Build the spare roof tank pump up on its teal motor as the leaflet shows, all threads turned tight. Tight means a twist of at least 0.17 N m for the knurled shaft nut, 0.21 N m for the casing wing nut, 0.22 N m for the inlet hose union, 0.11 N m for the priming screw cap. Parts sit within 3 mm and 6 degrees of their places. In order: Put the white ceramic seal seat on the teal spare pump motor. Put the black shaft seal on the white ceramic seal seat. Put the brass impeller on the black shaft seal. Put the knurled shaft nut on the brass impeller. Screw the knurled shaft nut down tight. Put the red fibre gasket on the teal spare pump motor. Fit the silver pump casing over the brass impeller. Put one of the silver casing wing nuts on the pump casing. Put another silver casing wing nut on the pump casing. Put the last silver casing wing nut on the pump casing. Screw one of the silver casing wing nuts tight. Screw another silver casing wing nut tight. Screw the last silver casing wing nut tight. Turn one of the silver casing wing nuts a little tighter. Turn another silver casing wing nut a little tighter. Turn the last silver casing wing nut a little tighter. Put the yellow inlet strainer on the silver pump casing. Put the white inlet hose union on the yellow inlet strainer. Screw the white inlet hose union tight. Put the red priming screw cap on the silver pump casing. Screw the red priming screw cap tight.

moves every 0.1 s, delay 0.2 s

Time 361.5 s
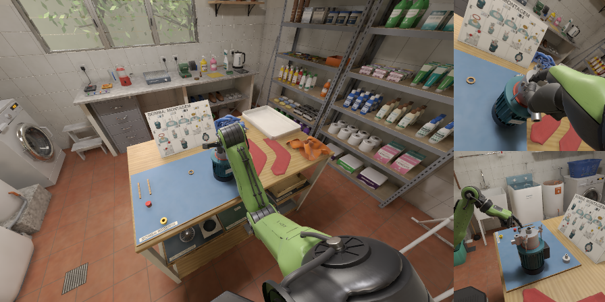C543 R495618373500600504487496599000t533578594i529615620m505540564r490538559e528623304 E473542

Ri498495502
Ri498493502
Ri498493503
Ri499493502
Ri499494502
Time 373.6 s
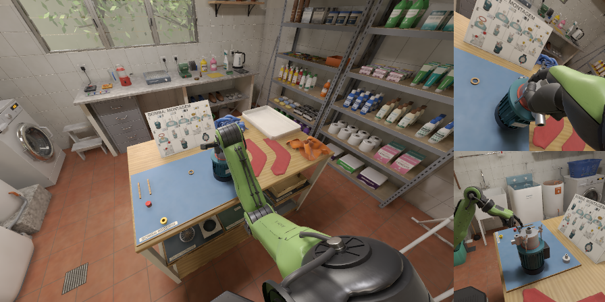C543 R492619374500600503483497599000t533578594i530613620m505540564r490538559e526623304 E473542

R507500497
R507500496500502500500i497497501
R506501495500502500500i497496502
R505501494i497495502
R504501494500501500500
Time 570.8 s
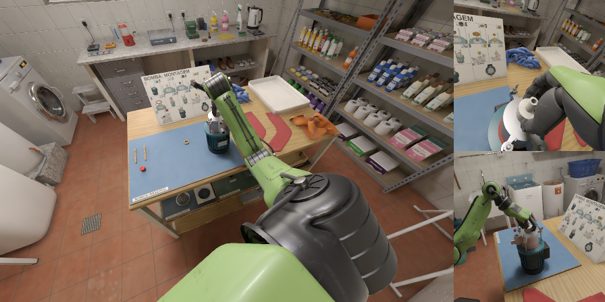C553 R487611395475596512542500591031t512525624i525570626m506572625r490543556e527610323 E462552

Rt509514497i497491498m499491498
Rt503505499i499497499m500497499
Rt499499500i500501500m500501500
Rt500498500i500502500m500502500
R501500499t500497500i500503500m500503500
Rt500496500i500503500m500504500
Rt501494500i499507499m500505500r500498504
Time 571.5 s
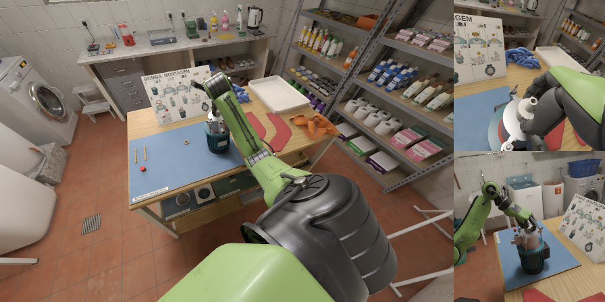C553 R487611395475596512543500590035t512523624i525572626m506574625r490543556e528610323 E462552

Rt502495500i499505499m500502500r500499505
Rt503497501i499502500r500499505
Rr500499505
Rr500499505
Rr500499504
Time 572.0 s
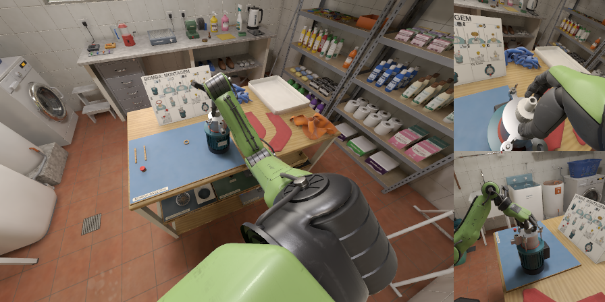C553 R487611395475596512543500590047t514516624i524579625m506578625r490542561e528611323 E462552

hold
hold
R500497500
R500493500
R500485500
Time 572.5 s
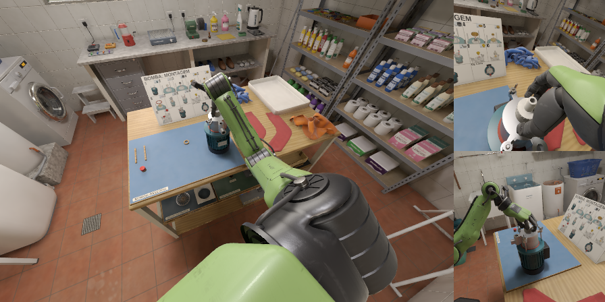C553 R487611395475596512543500590047t515516625i524578626m506578625r490541566e528611323 E462552

R500480500
R500478500
R500480500
R500487500
hold
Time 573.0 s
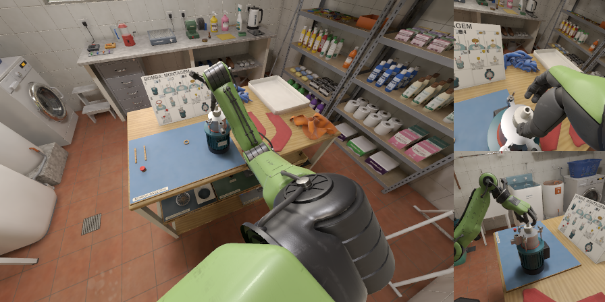C553 R487602395475596512543500590047t515516625i524578626m506578625r490541566e526607326 E462552

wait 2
Rt500499500i499501500m500499500
Rt500493501i498508501m499490497
Rt500483501i495518501m499472478
Rt501477499i495522499m500468459
Rt501480497i494519497m500479461
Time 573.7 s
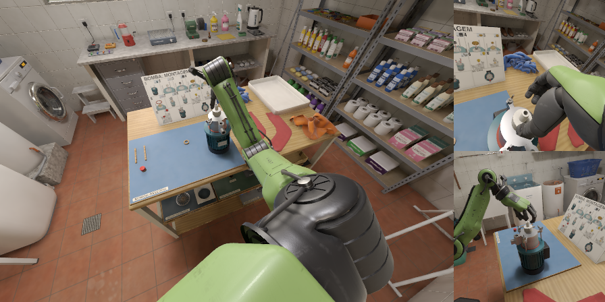C553 R487600395475596512543500590050t515512625i523583627m506571623r490541566e525605327 E462552

Rt500488497m501493476
Ri497504498m501498491
Rm500499494
Rm500500495
hold
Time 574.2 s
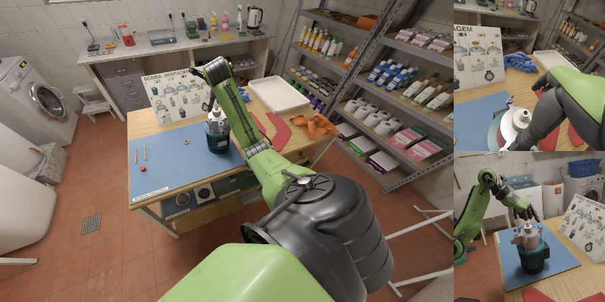C553 R487600395475596512543500590071t515488623i516605624m506543578r490541566e525605327 E462552

hold
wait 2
R494501503501497500500t500513502i500486502
R488501506501493499500t500517502i500481502
R484503507503489497500t500516501i500483501
R481504506506486496500t500511500i500487500
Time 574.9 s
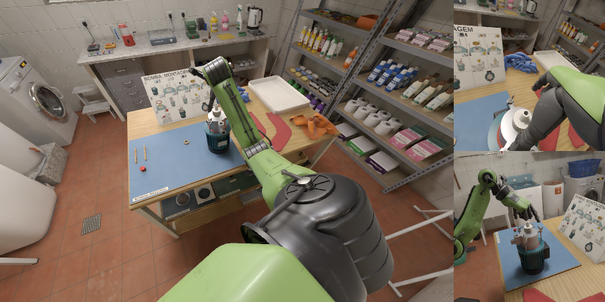C553 R486600396475596512542499591067t515491623i515602624m506543574r490541566e524605327 E462552

R481505503508485497500t500511500i500488500
R483505501509486497500t500513500i500489500
R483506500510487498500t500511500i500495500
R483506499511487498500t500499500i500499500
R483507498512487499500t500503499i500493499m500500499r500500499
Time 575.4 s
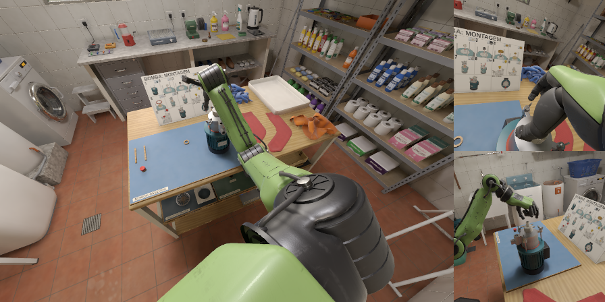C553 R477602399477596517518487597031t515514625i515577625m506543574r490541566e521608325 E462552

R483507498513488499500t500502500i500498500m500501500r500499500
R483508497513488500500t500506499i500495499
R481509496513488501500t501513498i501489498m500500498r500500498
R479511496513488501500t500501500i500501500m500500501r500501500
R476514495512488501500t500497501r500500501
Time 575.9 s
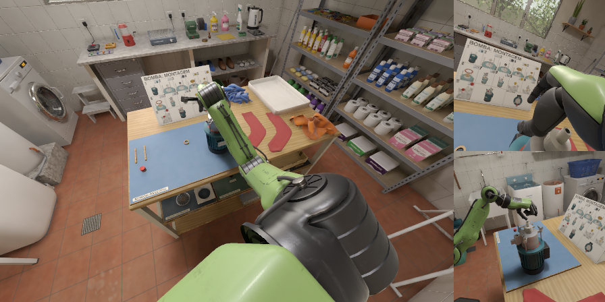C553 R468606399474591532495465594023t515520624i515572625m506544574r490540566e523616317 E462552

R469519492509488500500
R462522490506488499500
R458525489503489498500t500499500
R458527487502490497500
R460528485503490497500
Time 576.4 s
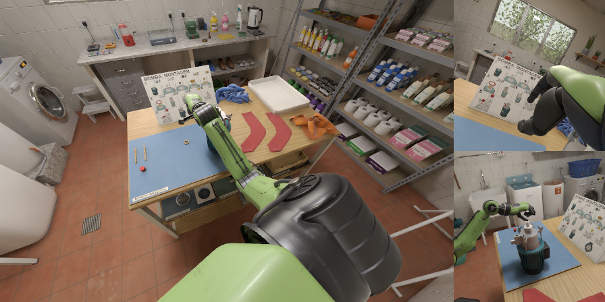C553 R453614396466584542475449582022t515521625i515572625m506544575r490540566e518623307 E462552

R462529484503490497500
R463530483501491496500
R465530482498492494500
R470527484494493492500
R476522487491494490500
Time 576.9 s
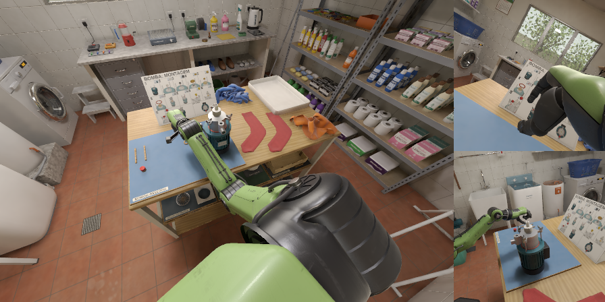C553 R432630388464585539457448574023t515520625i515573625m506544575r490540566e505625298 E462552

R482518490489495489500
R485516491488495488500
R486516491488495488500
R487517491489494488500
R488519490490493488500
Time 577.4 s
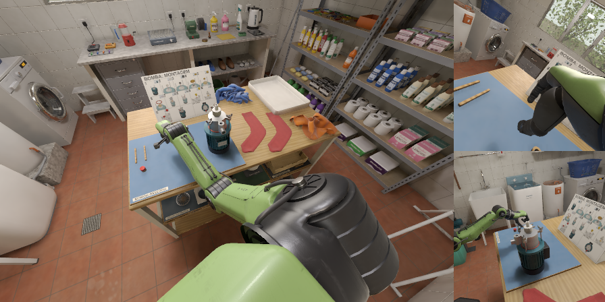C553 R420642381477595520441470575023t515520625i515573625m506544575r490540566e493619300 E462552

R488520488490493488500
R490521487493493491500
R493519488496493494500
R497512492499496497500
R499504497
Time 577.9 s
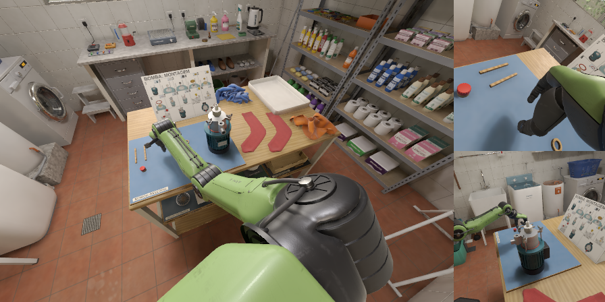C553 R415653374497600501429497570023t515520625i515573625m506544575r490540566e485610305 E462552

R500501499500500500500
hold
B500500501
B500500511
B500500528
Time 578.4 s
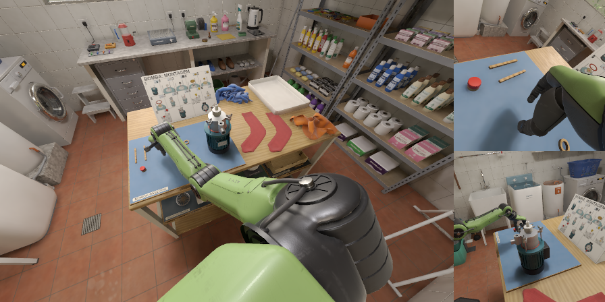C553 R414656372500600500426500567023t515520625i515573625m506544575r490540566e484610304 E462552

R499500499 B500500544
R498500499 B500500550
B500500544
B500500527
hold
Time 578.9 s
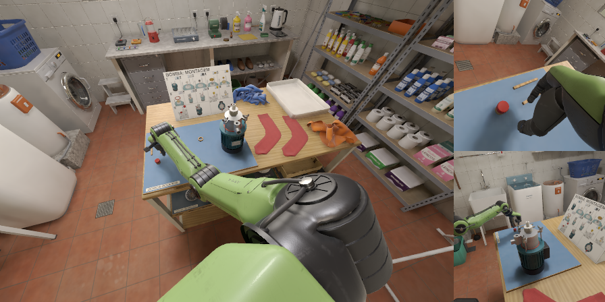C553 R414656372500600500426500567023t515520625i515573625m506544575r490540566e485610305 E462552

R502499501
hold
R500500500
hold
hold
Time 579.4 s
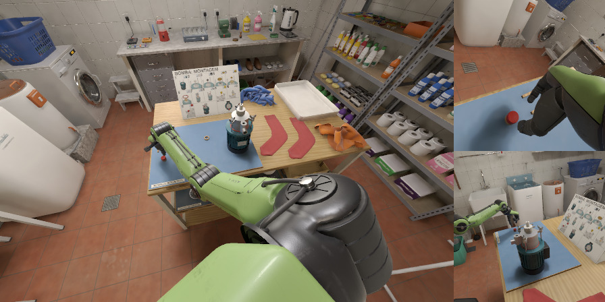C553 R414656372500600500426500567023t515520625i515573625m506544575r490540566e483610304 E462552

hold
R498509499
R496518497500499500500
R497522497
R499522499500500500500
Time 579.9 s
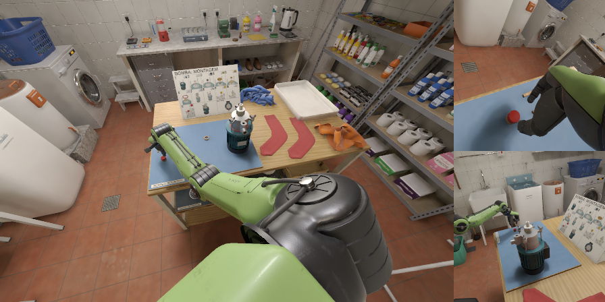C553 R414659372500600500426500567023t515520625i515573625m506544575r490540566e483610305 E462552

R500519501
R500514501
R500509500
R500506500
R500503500
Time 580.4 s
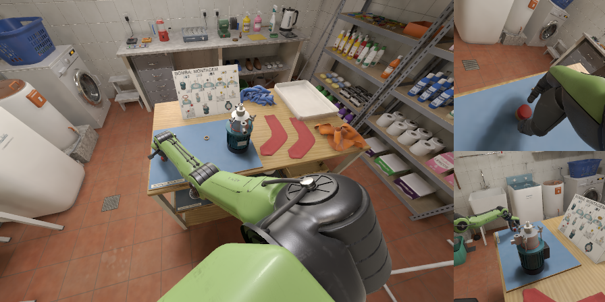C553 R413669372500600500426500567023t515520625i515573625m506544575r490540566e483608305 E462552

hold
hold
Rt500505500i499497501
Rt500506500
Ri500496500
Rt500505500i500493500
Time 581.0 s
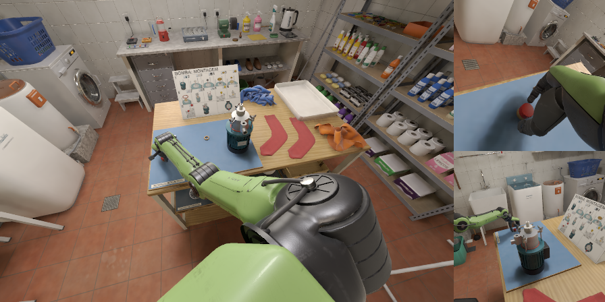C553 R413670372500600500426500567022t515521625i515572625m506544575r490540566e483608306 E462552

Rt500504500i500493500
Rt500504500i500494500
Rt500500499
Rt500504499i501493498m500500499r500500499
Rt501509498i502490497m500500497r500500497
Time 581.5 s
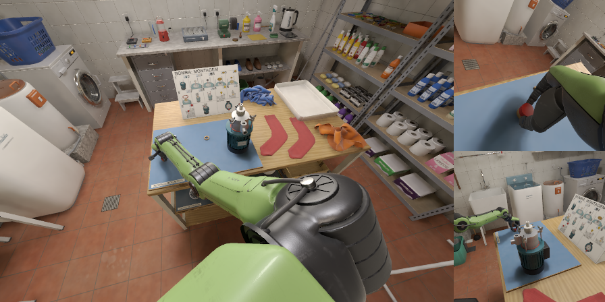C553 R413670372500600500426500567011t515528625i515565626m506544574r490540566e483608306 E462552

Rt501510498
Rm500500497r500500497
Rm500500497r500500497
Rm500500497r500500497
Rm500500497r500500497
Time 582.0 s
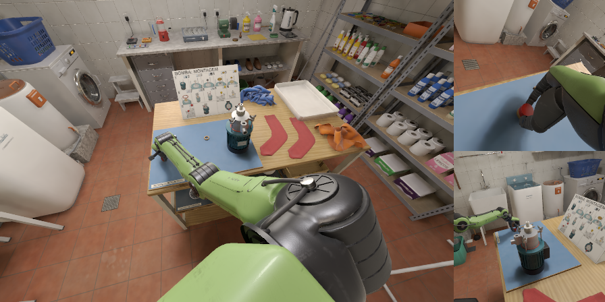C553 R413670372500600500426500567010t515528624i516563626m506544572r490540563e483608306 E462552

hold
R500499500m500500497r500501497
R500496500e500497500
R500490500m500500497r500501498e500490500
R500483500e500483500
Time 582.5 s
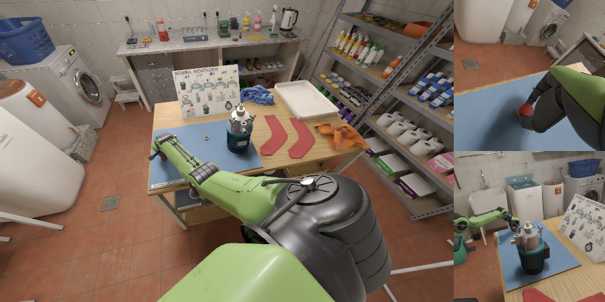C553 R413670372500600500426500567010t515528624i516563626m506544567r490540559e483608306 E462552

R500478500m500501497r500501499e500480499
R500475499e501481499
R500477499e501481499
R500479500r500501499e500480500
R500480500e500480500
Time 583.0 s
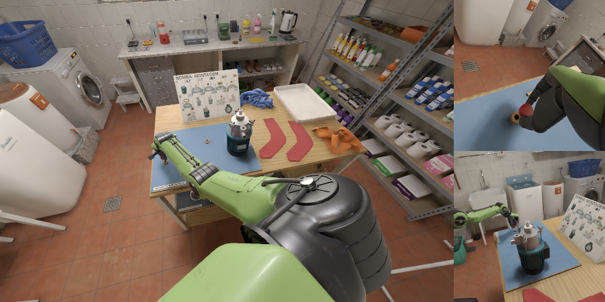C553 R413668372500600500426500567011t515528624i516563626m506545563r490542556e483608305 E462552

R500480500e500480500
R500480500e500480500
R500480500e500480500
R500480500e500480500
R500480500e500480500
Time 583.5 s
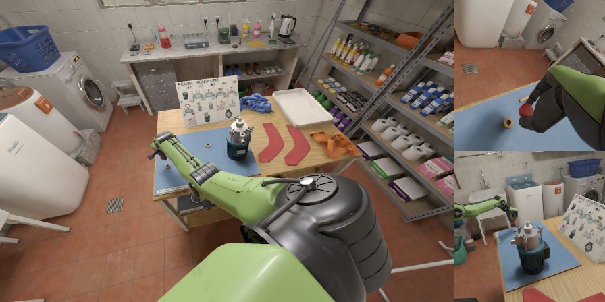C553 R413668372500600500426500567011t515528624i516563626m506545563r490543556e483609305 E462552

R500480500e500480500
R500481500e500480500
R500484500e500479501
R500490500t502510498e500481501
hold
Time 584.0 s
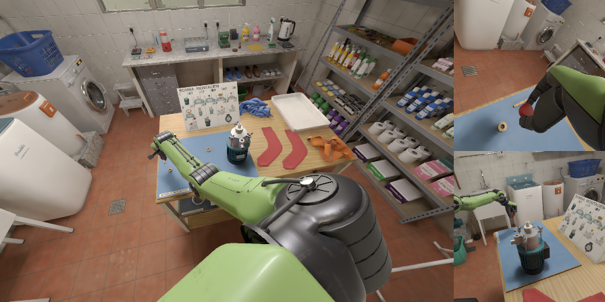C553 R413668372500600500426500567011t515528624i516563626m506545563r490543556e483609305 E462552

hold
hold
hold
hold
B500500502
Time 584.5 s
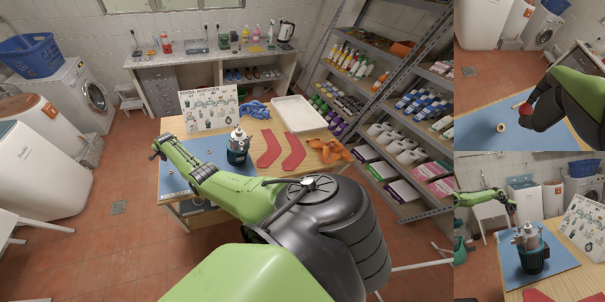C553 R413670372500600500426500567010t517529625i516564626m506545563r490543555e483608306 E462552

B500500511
B500500519
R499500500500500500500 B500500518
hold
hold
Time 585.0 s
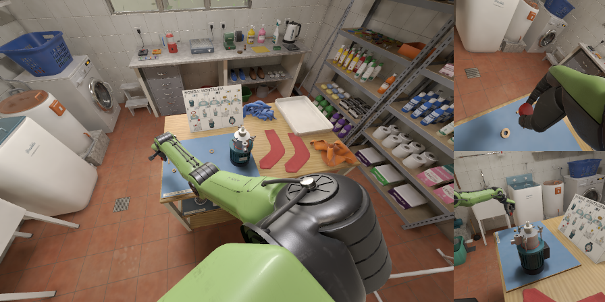C553 R413670371500600500426500567010t517529625i516564626m506545563r490543555e483608306 E462552

hold
R504495498501500501500t500509498 B500500500
R507490495502501502500
R511486492503502504500
R515482490506502507500
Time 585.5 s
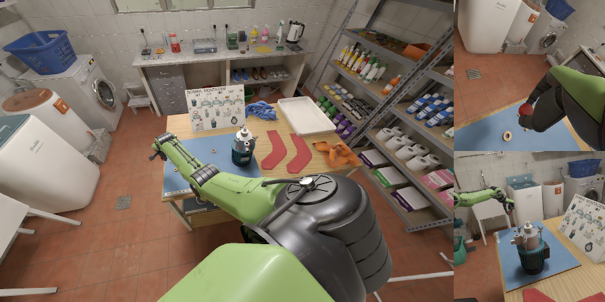C553 R414669371499600501426499567010t517529625i516564626m506545563r490543555e483609304 E462552

R520483490509503509500
R523484491511504511500
R524486492512505512500
R524487492512505512500
R527487493513505512500
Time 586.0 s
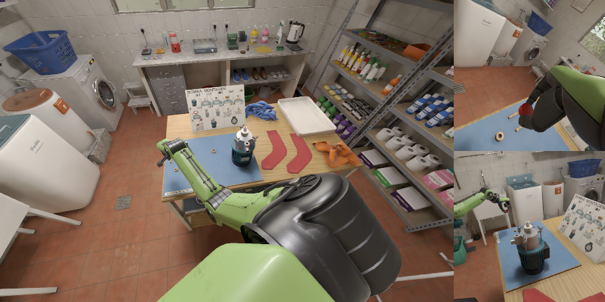C553 R423660367484597516432477570010t516529625i516564626m506545563r490543555e495624291 E462552

R532487494513505511500
R541486495509506508500
R547484496504506504500
R550485499501506501500
R551488501500506500500
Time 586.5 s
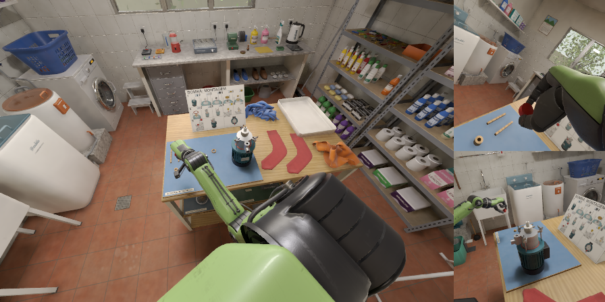C553 R441652364470588537445452569010t516529625i516564626m506545563r490543555e513634276 E462552

R552490502499507499500
R553491503499507499500
R552491505499507499500
R552493507499506499500t499509498
R553494508499506499500
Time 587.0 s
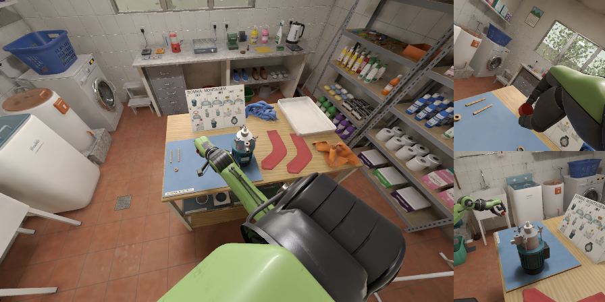C553 R468645365475588540454453575010t516529625i516564626m506545563r490543555e540635277 E462552

R552494509499505499500
R547495510498506498500
R541496511496509498500
R531497509494512497500
R521497507493515497500
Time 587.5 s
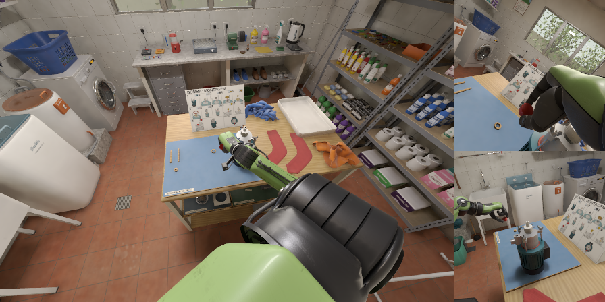C553 R495643369481590539462456581011t515529625i516564626m506545563r490543555e572620286 E462552

R514498506492516497500
R512498505492517498500
R512499505492517498500
R512498505492516498500
R511499506493516499500
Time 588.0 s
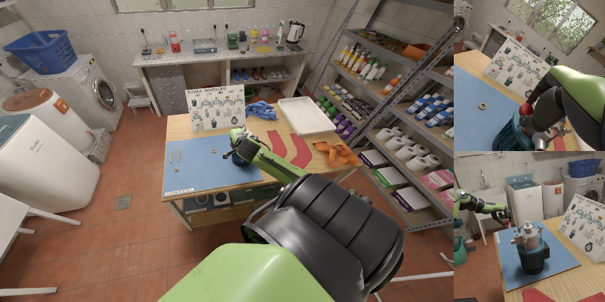C553 R507642372494595530485470594011t515529625i516564626m506545563r490543555e575616293 E462552

R511499506493516500500
R511499506493517500500
R511498506493517500500
R511498505494517501500
R511499505494517501500
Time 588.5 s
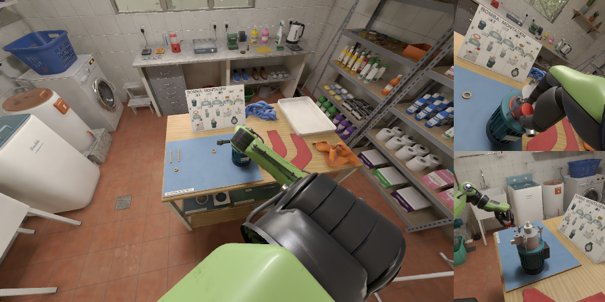C553 R513642374502599517515483597011t515529625i516564626m506545563r490543555e567619298 E462552

R511499506494517502500t501509497
R511499506495517502500
R511499506496517502500
R511499506496517502500
R511499508496517502500
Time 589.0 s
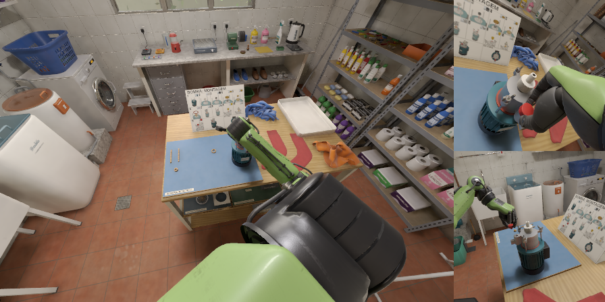C553 R518642377502600506546494589010t516529624i516564626m506545563r490543555e559619304 E462552

R511499509497517502500
R510500508498514501500
R509500507499509500500
R506499504500504500500
hold
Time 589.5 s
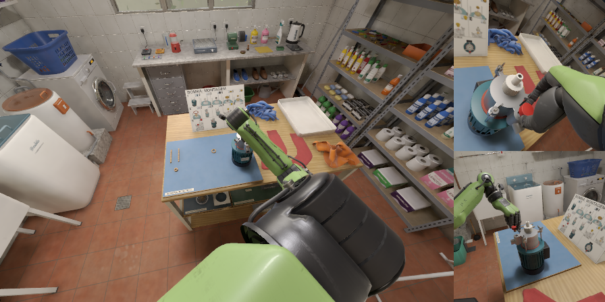C553 R524642381500600500569501572010t516529624i516564626m506545563r490543555e554617310 E462552

hold
R500499500500500500500
R500501500
R500506499500499500500
R501511498500497500500
R501512499500497500500
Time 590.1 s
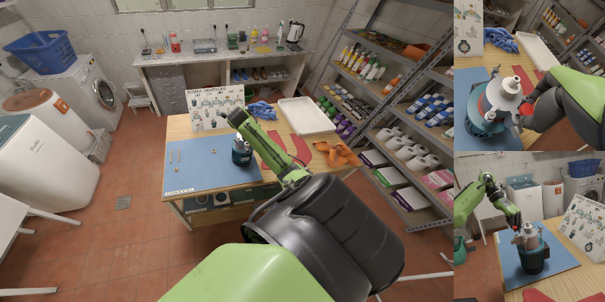C553 R525641381500600500571500571010t516529624i516564626m506545563r490543555e554616311 E462552

R500510500500497500500
R499507500
R499505500500498500500
R500504500
R500503499
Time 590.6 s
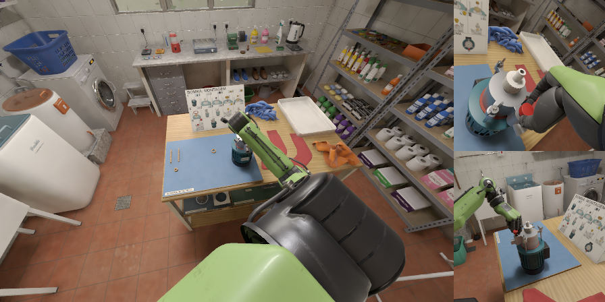C553 R525647381500600500568500574010t516529624i516564626m506545563r490543555e555617308 E462552

R500502499
R500501500500499500500
hold
hold
hold
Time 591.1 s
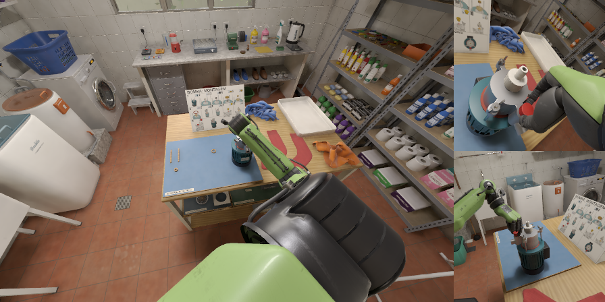C553 R525648381500600500566500575010t516529624i516564626m506545563r490543555e556618308 E462552

hold
R500501500t501506499i500493499
Rt500502500i500498500
Rt500499500i500501500
Rt500498500i501502500
Rt500497500i500503500
